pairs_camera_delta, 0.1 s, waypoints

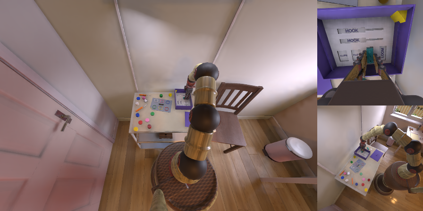R 301 -93 1154, 2 53 85, 4 -85 53, 22. Base. Camera 951, 0 -56 -83

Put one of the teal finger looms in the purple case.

position x=-1 y=+0 z=-1 rotation rx=-0.5 ry=-0.2 rz=+0.1 grip=-5 | base forward=+0 left=+0 turn_left=+0.0
